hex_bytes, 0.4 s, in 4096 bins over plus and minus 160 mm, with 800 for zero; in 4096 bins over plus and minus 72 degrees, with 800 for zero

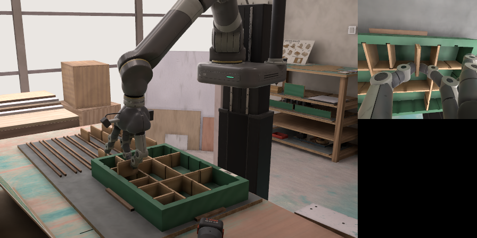R -141 396 1052, -7 99 8, -58 -11 81, 2, tips 0 -14 175, 30 106 171, 0 11 177, -30 108 170. Base. Camera 502, 0 25 97, 100 0 0

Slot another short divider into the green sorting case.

7F67DC8F47AF81A801FFF800800800800800800800800800800800800800800800
